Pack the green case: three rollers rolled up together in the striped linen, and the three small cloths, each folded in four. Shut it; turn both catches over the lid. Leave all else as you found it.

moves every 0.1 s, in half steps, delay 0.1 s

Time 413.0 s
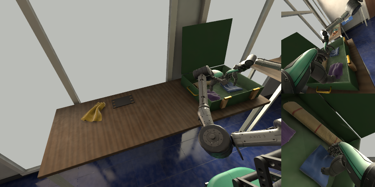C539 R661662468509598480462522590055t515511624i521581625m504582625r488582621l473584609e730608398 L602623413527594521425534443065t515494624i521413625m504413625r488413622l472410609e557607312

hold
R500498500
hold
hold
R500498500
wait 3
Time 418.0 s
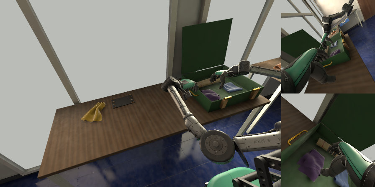C539 R619646442497600508467491594065t515507625i521586625m504587625r488587621l472590609e712611395 L562629402530593521423537448065t515494624i521413625m504413625r488413622l472410609e555604305

R481528496 L468504491e496492507
R486520497 L478502494500502500500e499494506
L489502496
hold
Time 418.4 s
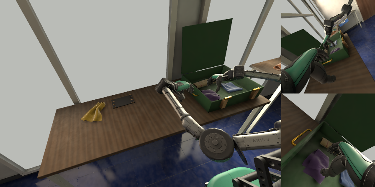C539 R615651441498600508468492594065t515507625i521586625m504587625r488587621l472590609e708611393 L556630400531593521422538449065t515494624i521413625m504413625r488413622l472410609e554603306

hold
hold
R500504500
R500510500
R500518500
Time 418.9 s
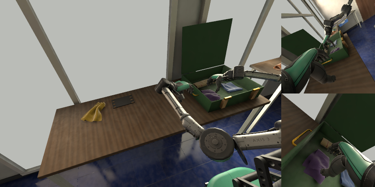C539 R615651441497600508468491594065t515507625i521586625m504587625r488587621l472590609e708611393 L556630400531593521422537449065t515494624i521413625m504413625r488413622l472410609e554603306

R500522500
R499526502
R501526503498502499500
R501524503
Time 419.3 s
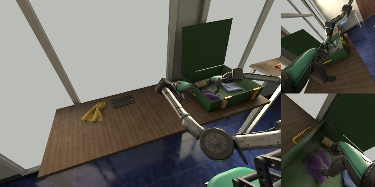C539 R615656441497600508468491594065t515507625i521586625m504587625r488587621l472590609e708613392 L556630400531593521422537449065t515494624i521413625m504413625r488413622l472410609e554603306

R500524500
R500524500
R500524500
R499522502
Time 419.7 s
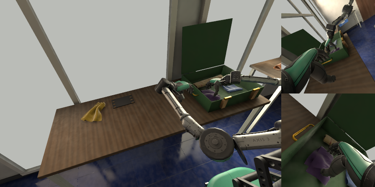C539 R615661441498600507469492595065t515507625i521586625m504587625r488587621l472590609e707614391 L556630400531593521422537449065t515494624i521413625m504413625r488413622l472410609e554603306

R500520500
R500514500499500502500
R502510501
hold
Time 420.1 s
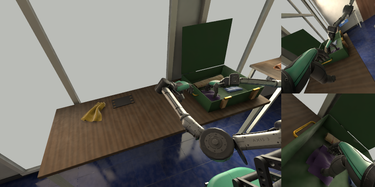C539 R615665441498600507469493595065t515507625i521586625m504587625r488587621l472590609e706615390 L556630400531593521422537449065t515494624i521413625m504413625r488413622l472410609e554603306

hold
hold
R500500500t500505500i500494500m500495500r500495500l500496500
hold
Ri500494500m500495500r500495500l500496500
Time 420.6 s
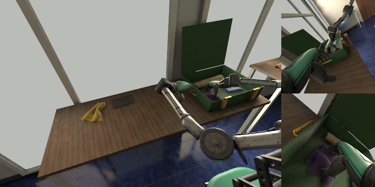C539 R615666442497600507469493595057t515510625i521582625m504584626r488583621l472586609e706615390 L556630400531593521422537449065t515494624i521413625m504413625r488413622l472410609e554603306

Rt500504500i500495500m500495500r500495500l500496500
Rt500504500i500495500m500495500r500495500l500495500
Rt500504500i500495500m500495500r500495500l500496500
Rt500504500i500495500m500495500r500495500l500496500
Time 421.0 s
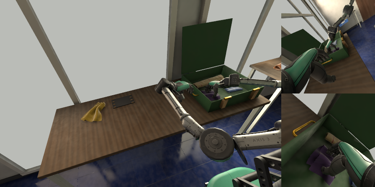C539 R615666442497600507469493595049t515514625i521577625m504579626r488578621l472581609e706615390 L556630400531593521422537449065t515494624i521413625m504413625r488413622l472410609e554603306

Rt500504500i500495500m500494500r500495500l500496500
Rt500504500i500496500m500494500r500495500l500496500
Rt500505500i500496500m500494500r500495500l500496500
Rt500505500i500496500m500494500r500495500l500496500
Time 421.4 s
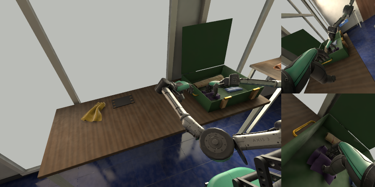C539 R615666442497600507469493595036t515519625i521570625m504571626r488571621l472575609e706615390 L556630400531593521422537449065t515494624i521413625m504413625r488413622l472410609e554603306

Rt500505500i500496500m500494500r500495500l500495500
Rt500505500i500496500m500494500r500495500l500495500
Rt500505500i500496500m500494500r500496500l500495500
Rt500506500i500496500m500494500r500496500l500495500
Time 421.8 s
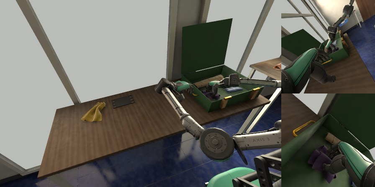C539 R615666442497600507469493595024t515525625i521565625m504563626r488565621l472569609e706615390 L556630400531593521422537449065t515494624i521413625m504413625r488413622l472410609e554603306

Rt500506499i500496500m500494499r500496500l500494500
Rt500506499i500495500m500494499r500496500l501494500
Rt499505500i500495500m500494500r500495500l501494500
Ri500495500m500495500r500495500l500494500
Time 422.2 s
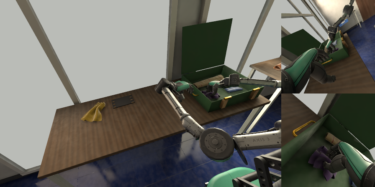C539 R615666442497600507469493595012t515531624i521560625m504556625r488560621l473562609e706615390 L556630400531593521422537449065t515494624i521413625m504413625r488413622l472410609e554603306

Rt500504500i500495500m500495500r500495500l500494500
Rt500506500i500495500m500494500r500495500l500494500
Rt500506500i500494500m500494500r500495500l500494500
Rt500507499i500494499m500494499r500495500l500494500
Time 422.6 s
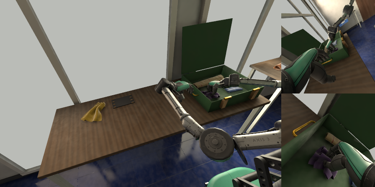C539 R615666442497600507469493595004t515534625i521555626m504551627r488553622l472554610e706615390 L556630400531593521422537449065t515494624i521413625m504413625r488413622l472410609e554603306

Rt500508499i500493498r500495500l500495500
Rt500509498i499495499m500496498r500495500
Rt501520493i498490496m501493496
Rt503531487i498484493m501489494
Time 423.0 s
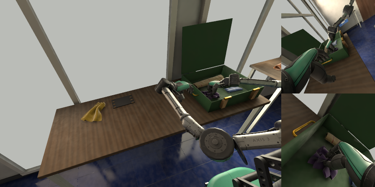C539 R615666442497600507469493595001t515535626i521552626m504551627r488548622l472549610e706615390 L556630400531593521422537449065t515494624i521413625m504413625r488413622l472410609e554603306

Rt503533485i499482492m501488494
hold
hold
hold
